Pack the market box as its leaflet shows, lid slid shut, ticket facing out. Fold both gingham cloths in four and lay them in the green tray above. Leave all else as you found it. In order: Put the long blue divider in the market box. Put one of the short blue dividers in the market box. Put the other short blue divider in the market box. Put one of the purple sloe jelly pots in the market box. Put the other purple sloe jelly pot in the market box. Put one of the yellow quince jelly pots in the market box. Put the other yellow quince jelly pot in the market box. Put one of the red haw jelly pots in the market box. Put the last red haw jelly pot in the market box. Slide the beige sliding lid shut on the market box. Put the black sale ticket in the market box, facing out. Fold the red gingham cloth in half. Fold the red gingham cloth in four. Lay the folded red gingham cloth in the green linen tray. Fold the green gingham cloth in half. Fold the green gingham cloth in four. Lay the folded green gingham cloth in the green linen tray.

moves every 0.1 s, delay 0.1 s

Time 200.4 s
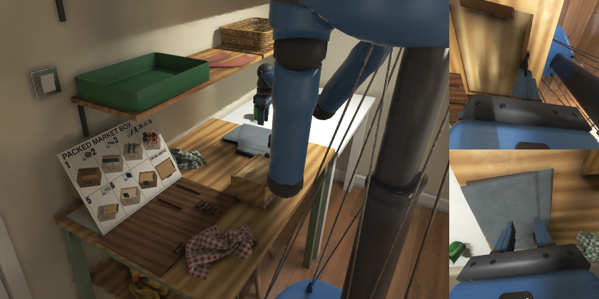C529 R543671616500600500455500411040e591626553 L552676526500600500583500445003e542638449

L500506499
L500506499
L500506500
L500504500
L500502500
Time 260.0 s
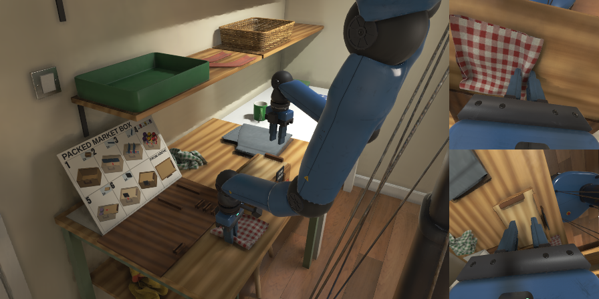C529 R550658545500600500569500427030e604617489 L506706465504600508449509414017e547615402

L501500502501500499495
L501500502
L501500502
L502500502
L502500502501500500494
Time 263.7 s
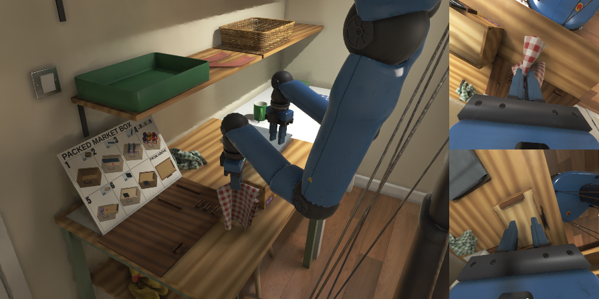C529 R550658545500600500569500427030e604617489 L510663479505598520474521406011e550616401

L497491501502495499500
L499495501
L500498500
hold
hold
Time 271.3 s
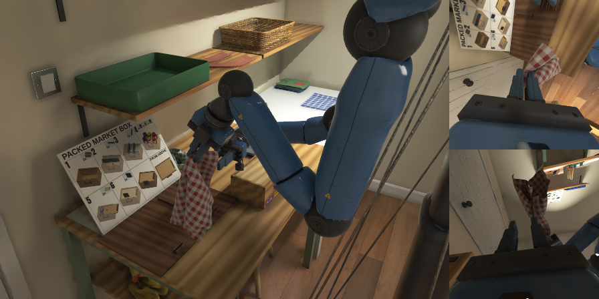C529 R492643478449504414586500449030e587612493 L481616442457586526574550456010e554617390

hold
hold
hold
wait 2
R502502500501500499500 L502501500499502500500
R503504500503500498500 L504503500497504500500
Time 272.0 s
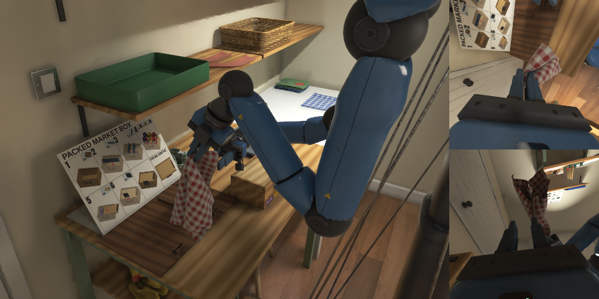C529 R492643478449504414586500449030e587612493 L481616442457587526574550456010e554617390

R506507500506500497500 L507506501496507500500
R508510501508500495504 L509508501495510500500
R509511501509500494500 L510510501494512500500
R510512501509500495500 L511511501493513500500
R510512502509500495500 L511511501493513500500
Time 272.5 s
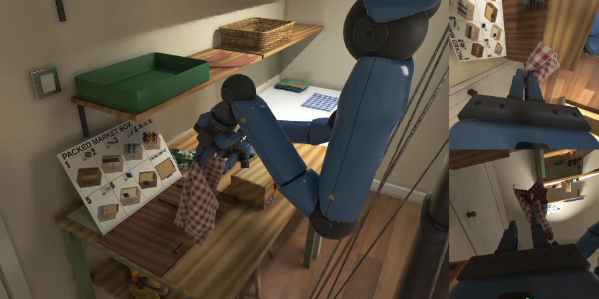C529 R496648478450519415586500449030e591614491 L486620443461589524565545439010e556618388

R510512502510500494500 L511510501494513500500
R509512501510500494500 L511510501494512500500
R510512501510500494500 L511511501493512500500
R510512502510500494500 L511511502493513500500
R510512502509500494500 L511511501493513500500
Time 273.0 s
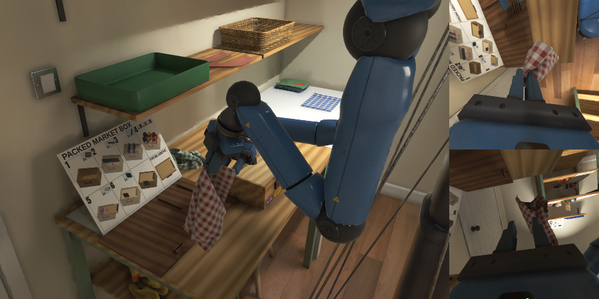C529 R501655479453540421586500449034e596616488 L492626444467592521547536420011e559618386

R511512503510500494503 L511510501494512500500
R512511503511500494500 L511510501494512500500
R513511504511500493500 L511510501494513500500
R513511505511500493500 L512509501495513500500
R514512505511500493495 L512509500495514500500
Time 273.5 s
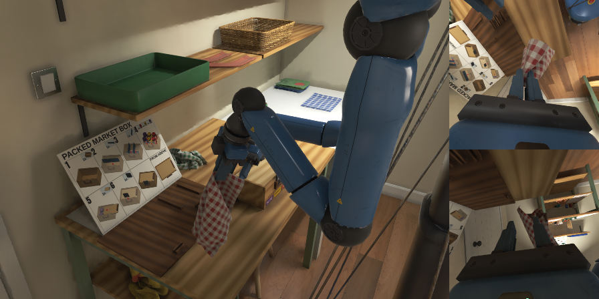C529 R507662482459561432586500449037e601617485 L498632445471594518526525407011e561618384

R514511506511500493500 L512509500495514501500
R514511506511500493500 L512508500496514501500
R514511506512500493505 L513508500496514500500
R514510506512500493500 L513509500495513500500
R514510506511500493500 L512509500495513500500
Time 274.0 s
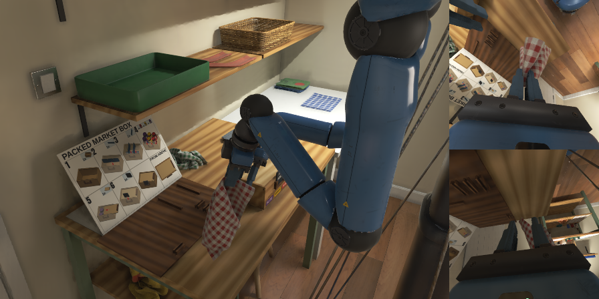C529 R515668485468579447586500449032e606617482 L505637445475595516499517401011e564618380

R514509505510500493500 L512508500496514500500
R513507506510499494500 L512508499496514500500
R512506506510500494500 L512508499495514500500
R512505505510500494500 L512508500495514500500
R513504506510500494500 L512509500496513500500
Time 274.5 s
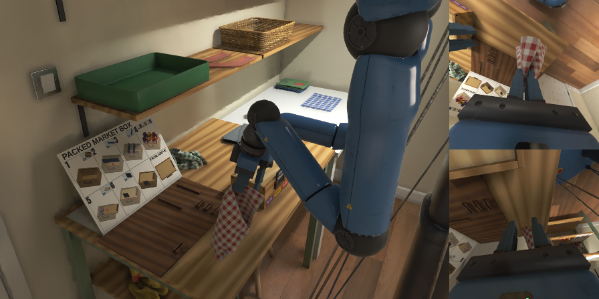C529 R523673488479591464586500449032e609618480 L511642445479597514473508404011e566617377

R512504506510500494500 L512509500496513500500
R512504506509500494500 L512508500496513500500
R513504505509500494500 L510507500496511499500
R512504506510500494500 L507507500497508499500
R512504506510500494500 L504507501498505499500
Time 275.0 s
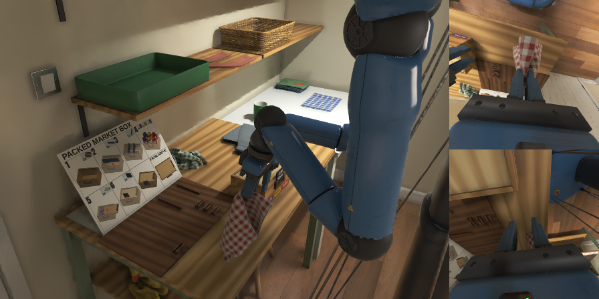C529 R530675492489598482586500449032e612618479 L517647445482598511451501413011e567617374

R512503506509500494500 L499508502
R511503505509500495500 L494510505499500498500
R509503504507500496500 L488513508
R507503502505500496500 L483515511499500498500
R503502500 L481516512498500497500
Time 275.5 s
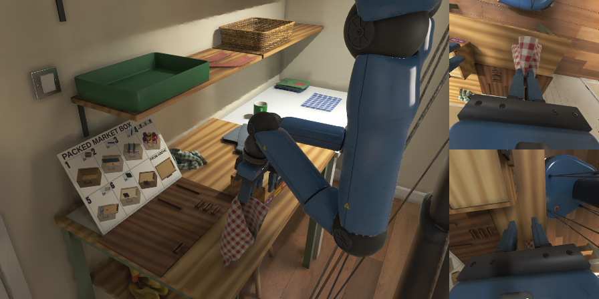C529 R535677495499600498586500449032e614618478 L514653447486599509449500414011e565617377

R500501498501500499500 L480517512498500497500
R500501497 L479518513499500498500
R500501496 L478518513499500498500
R499501496 L477518513498500498500
R499501496 L477519514498500498500
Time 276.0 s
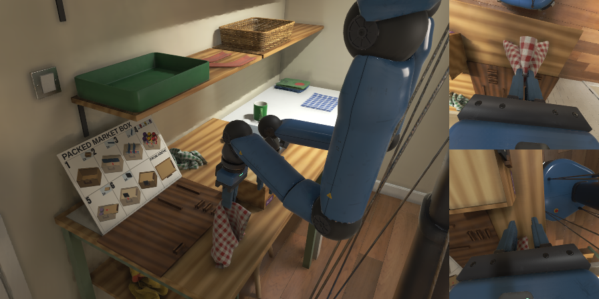C529 R536678493500600500586500449032e614618478 L502663454491599506449500414011e558618388

R499501496 L478519514499500498500
R499501497 L478519513499500498500
R499501497 L479519512499500497500
R499501496 L480519512499500497500
R499500496 L480519512499500498500
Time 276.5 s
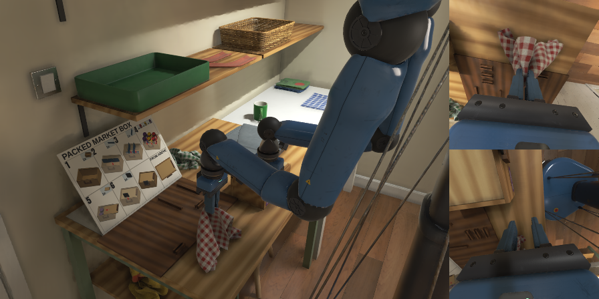C529 R535678491500600500586500449032e614618478 L490674462497600503449501414011e547616400

R499500497 L481520512499500499500
R499501497 L482519511499500499500
R499501496 L483517511499500499500
R499501496 L484516510
R499501496 L485516509500500500500
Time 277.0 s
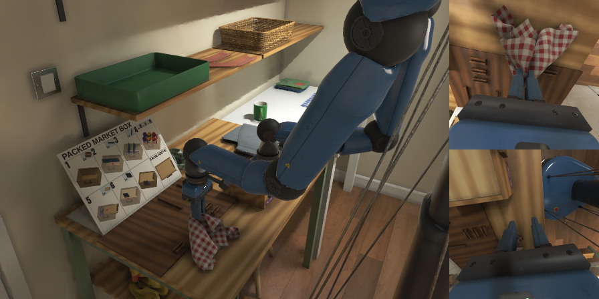C529 R534679489500600500586500449032e613618478 L480685468500600500449500414011e535610411

R499501497 L487514508
R499501497 L488513507500500500500
L491510505
R500500499 L494505503
hold
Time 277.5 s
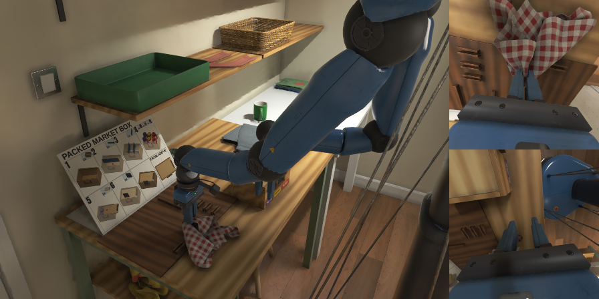C529 R534679488500600500586500449032e613618478 L473693472500600500449500414011e526604419

L500500500
hold
hold
L500500500500500500515
hold
L499500501500500500513
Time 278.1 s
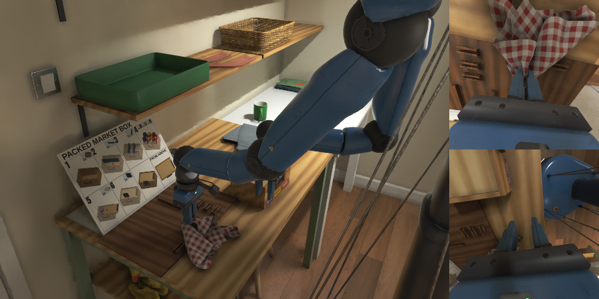C529 R534679488500600500586500449032e613618478 L473693472500600500449500414011e525603420

L499501501
L499502501500500500513
L499502500
L499501500500500500508
hold
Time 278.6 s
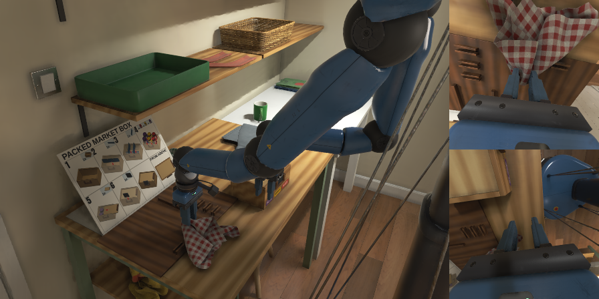C529 R534679488500600500586500449032e613618478 L472694472500600500449500414024e524602421

L499498500
L499494498500501500500
R500500499 L501491496500503500500
L502488494500507500500
R498500498 L502486492500510500500
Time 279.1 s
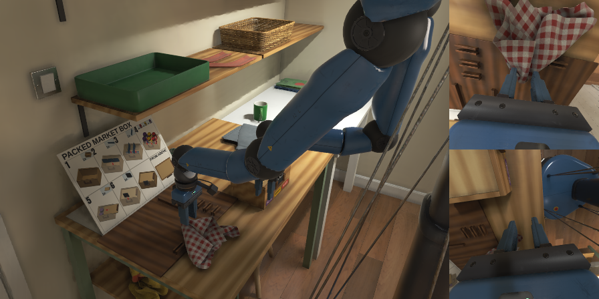C529 R534679488500600500586500449032e613618478 L472692471500600500447500415032e525604419

R495501496 L502484490500512500500
R493502495 L503484489500513500500
R491503494 L504487489500514500500
R490504493 L504490489500514500500
R490503493 L504495489500514500500
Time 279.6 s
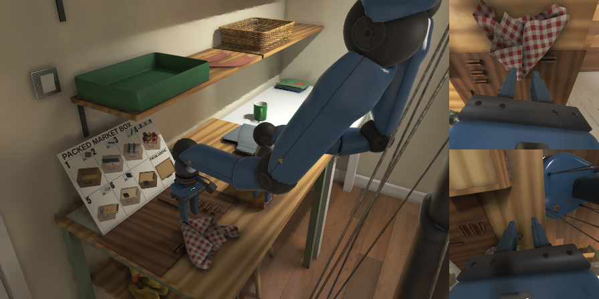C529 R531681485500600500586500449032e610618478 L474683466500600500429500430032e531609412

R490503493 L504499488499514500500
R491503493 L505501488499514500500
R491504493 L505502489500514500500
R490503493 L505501489500514500500
R490503493 L505501488500514500500
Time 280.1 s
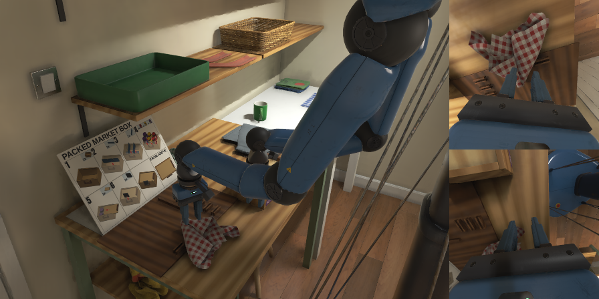C529 R525683481500600500586499449032e605617478 L476683460500600500412500452032e535611407

R490504493 L505501488500514500500
R490503493 L505502488500514500500
R491503493 L505502488500514500500
R491503493 L505501489500514500500
R490504493 L505501489500514500500
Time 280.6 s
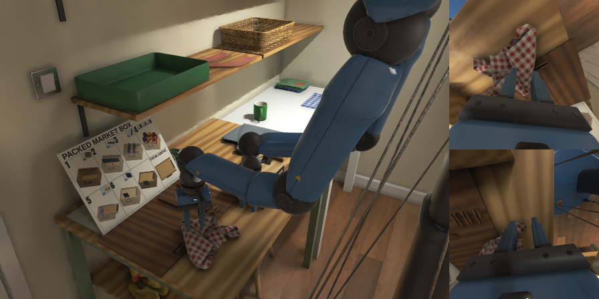C529 R520685478500600500586499449032e599617478 L479683453500600500403500478032e540614402

R490503493 L505502488499514500500
R492502494 L505501488499514500500
R493502495 L505501488500514500500
R496502497 L505501489500514500500
R498501498 L505502488500514500500
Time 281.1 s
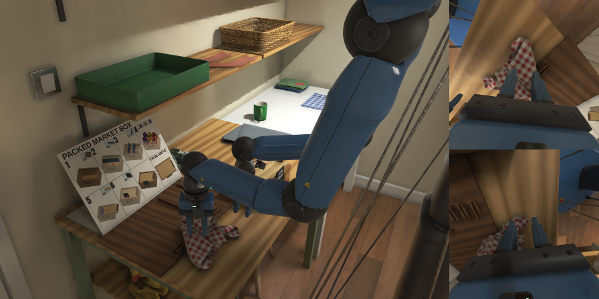C529 R515687474500600500586500449032e594616477 L481684447500600500400500505032e544615397

L505501488500514500500
L505501488500514500500
L505501489500514500500
L505501489500514500500
L505502489500514500500
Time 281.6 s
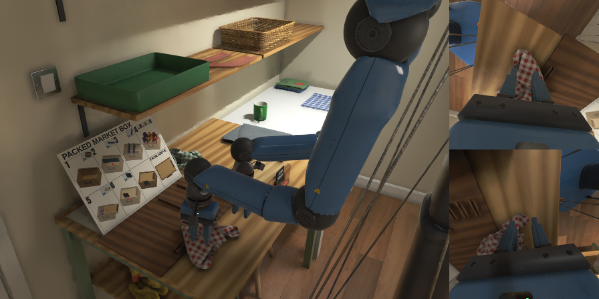C529 R514687473500600500586500449032e593615477 L484685440500600500405500532032e548617393

L504501490500512500500
L503501492500509500500
L502500495500506500500
hold
hold
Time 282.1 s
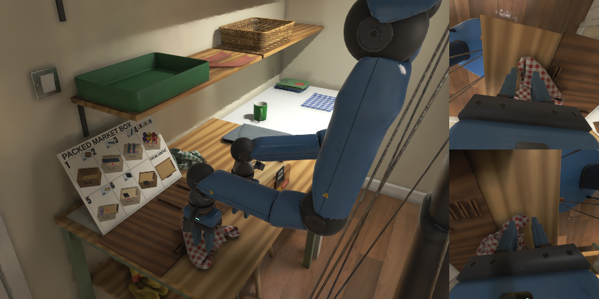C529 R515687474500600500586500449032e593615477 L486686436500600501414500551032e552617390

hold
R500501499500501500500 L501502500500499500504
R500503497500504500504 L503504499500496500500
R499506494501507501500 L505508499500493500500
R498509492501510501500 L505510499500491501500
R498511491500511501500 L506512499500489501500
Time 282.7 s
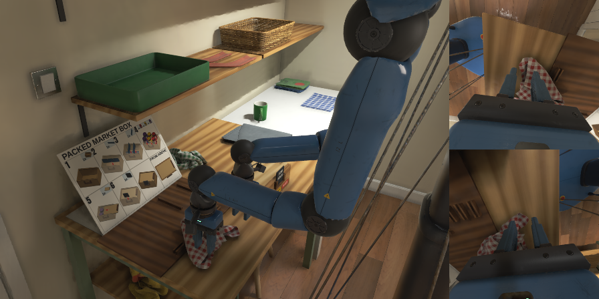C529 R514689472500600500583500444032e593615477 L488688435500600500411500546036e553617390

R497511491500512501504 L507513499500488501500
R498511491500512500500 L506513499500489501500
R498511492500511500497 L506512499500490501500
R499511494501509501500 L505512499500491500503
R499511496501506501500 L503511499501494500500
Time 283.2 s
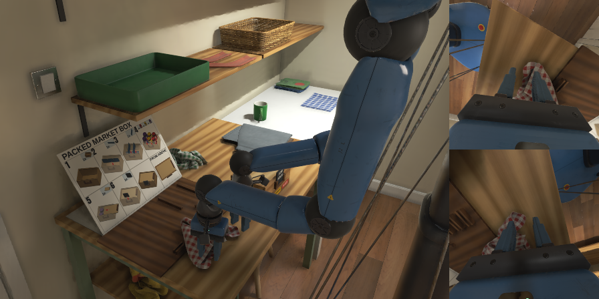C529 R513695467499600501568501427037e590615475 L491695435498600500403498526036e555618389

R499511497500503500500 L501510500501497500500
R499511499 L500510500500499500497
R500510501 L498508500
R500509501 L496506501
R499507501 L494504502
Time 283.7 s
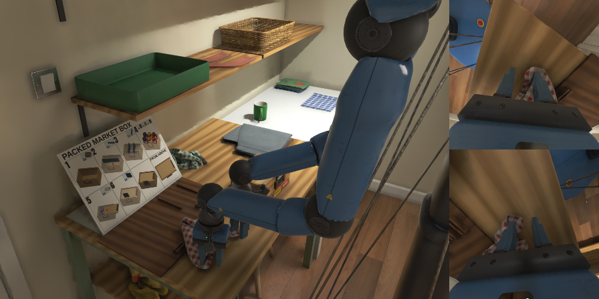C529 R513701466499600502564502423034e587614475 L491701435498600500402498520036e554617389

R498505502 L492502502
R498504503 L493502501
R498503503 L495503501
R499503502 L498504501
R499502501 L500505500
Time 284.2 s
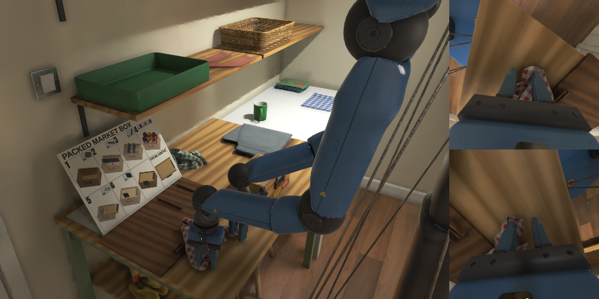C529 R512704467499600502564502423034e585613475 L488703435498600500402498520033e550617392

R500503500 L500505500
R500503500 L500505500
R500503500 L500506500
R500503500 L500505500
R500502500 L500503500
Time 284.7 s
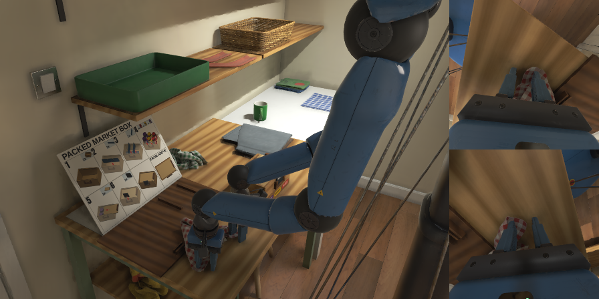C529 R512706468499600502564502423034e584613475 L488706435498600500402498520033e549617392

R500501500 L500502500
hold
L501502500
hold
hold
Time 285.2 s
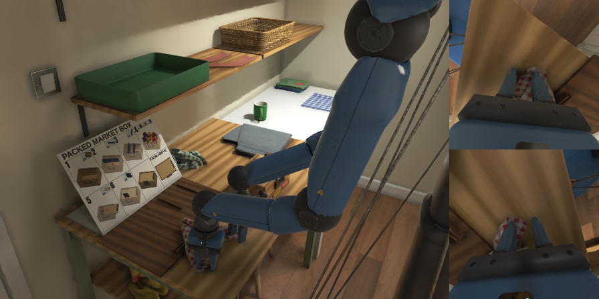C529 R512707468499600502564502423034e583612475 L488706435498600501402498520033e549617393

R500501500500501500496 L500502500500500500496
hold
hold
R501501500500499500506 L501502500500500499506
L500501500500500499515
hold
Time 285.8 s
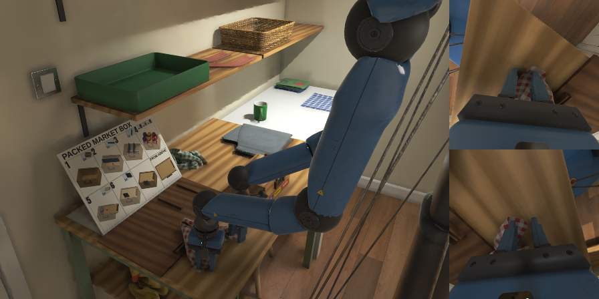C529 R512707468498600502564503423030e584612475 L488707436497600501402497520029e549617393

R500501500499500499495 L500501500500500500496
hold
R500501501500501500491 L500501500500500500488
L499501500
R499501501501500500495 L498501500500500500488
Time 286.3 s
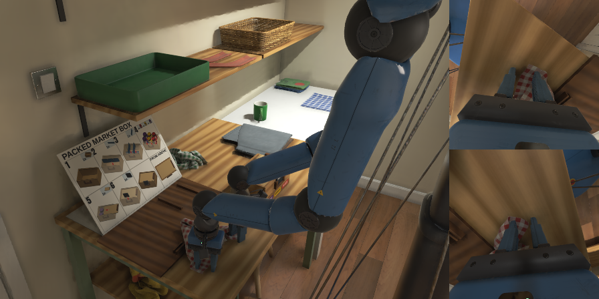C529 R511707468498600502563502423022e583612475 L487707436497600501402497520029e549617393

R499501502
R499501502500500500494 L498501500500500500493
R499501502500500501500
R499501501500500501497 L498501500500500501497
R499501502501500500500 L497501501
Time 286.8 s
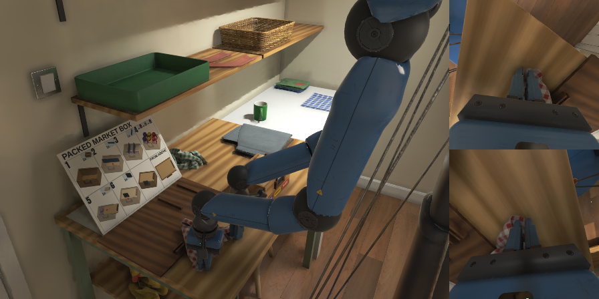C529 R511707469497600503563504423011e583612475 L487706436497600501402497520011e549617393

R499501502501500500497 L497501501500500501497
R498501501
R498501502 L498501500
L497501500
R499501502501500501500 L497501500500500501500
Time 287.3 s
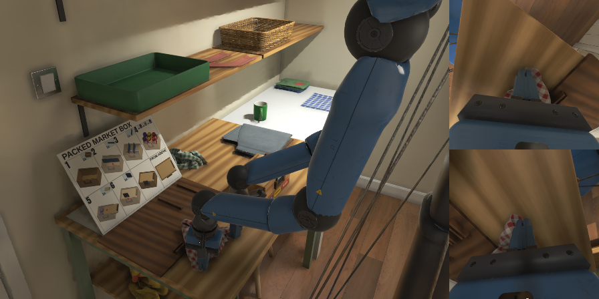C529 R510706469497600504563505423002e583612475 L485706436495600501402495520002e548617393

R499501502 L498501501
R499501501 L499501501
R499501501 L498501500
R499501502
hold
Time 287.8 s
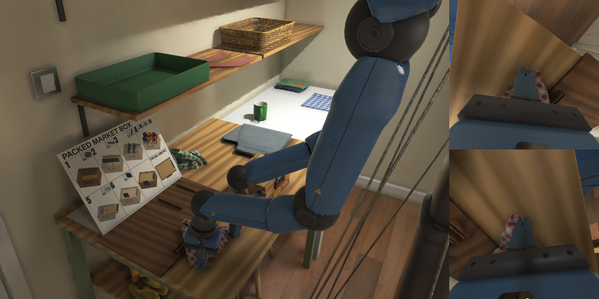C529 R509706470496600504563506423002e583612475 L484706436494600501402494520002e548617393

hold
R500501500
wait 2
R501499500 L500499500
R502497500 L501497500
R503493500 L502493499
R504489500 L504489498
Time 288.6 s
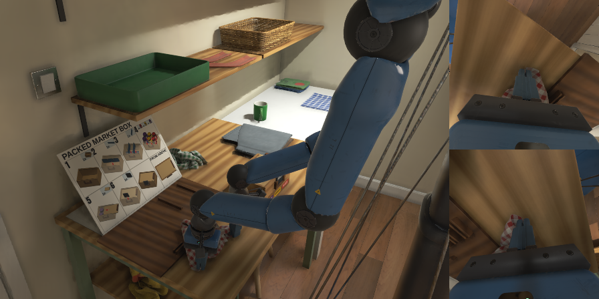C529 R510706470496600504563506423002e584613475 L484706436494600501402494520002e548617393

R505486500 L505487498
R507486500500499500500 L505486497500501500500
R508485501499497499500 L505485496500502499500
R509485503499496498500 L505485496500503498500
R510485505499496499500 L506485495499504498500
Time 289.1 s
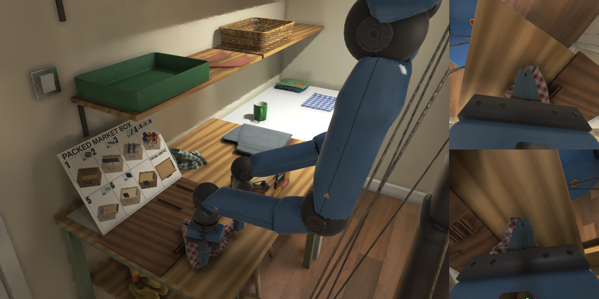C529 R513699471496600504565505424002e590615476 L487699435495600501402495521002e553617390

R512484505498495498500 L507484494499505498500
R511484505498494498500 L508484494499505498500
R510485505499494498500 L507485495499504497500
R509489504499496499500 L505489496500503498500
R505494502499497499500 L503493497500502499500
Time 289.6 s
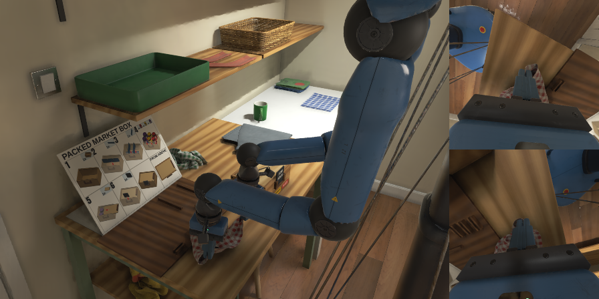C529 R519690474499600501572501431002e598616477 L490690432499600500405499530002e556618387

R502497501
hold
hold
hold
hold
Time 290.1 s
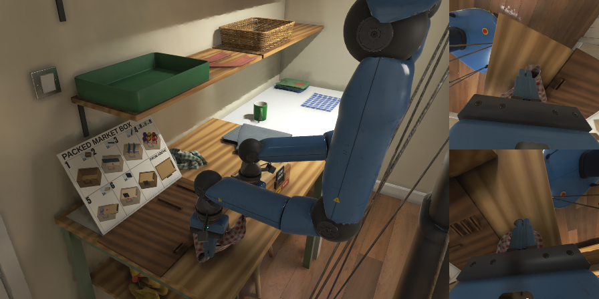C529 R520688474500600500574500433002e599617477 L491688431500600500405500531002e557618387

hold
hold
R501496500 L500496500500501500500
R502492501500499500500 L501491499500502500500
R504486502500498500500 L502485498500503500500
R506481502500497500500 L503481497500504500500
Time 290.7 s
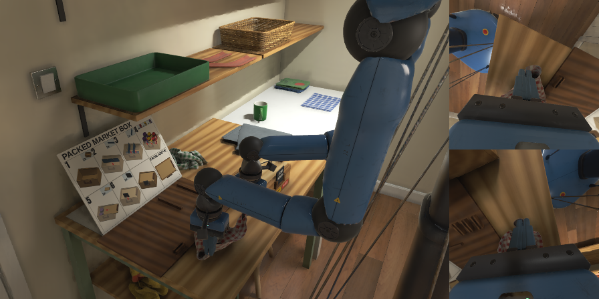C529 R521686475500600500575500434002e600617478 L491686431500600500406500533002e557618387

R506477503500496500500 L503478497500505500500
R506476503500496500500 L503476496500505500500
R507477503500496500500 L503476496500505500500
R506477502500496500500 L504477497500505500500
R506477501501496501500 L504477497500504500500
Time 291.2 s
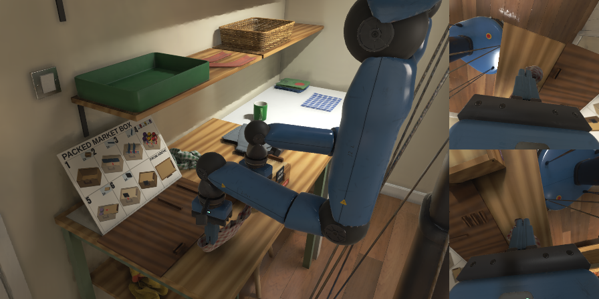C529 R524673476500600500579500439002e604617478 L493673429499600501409499542002e560618385

R507477500501497501500 L505477496500504501500
R507477499501497502500 L507477495501503502500
R507477498502496503500 L508477495502502503500
R507477498502496502500 L507477496502503503500
R507477498502497502500 L507477496501503503500
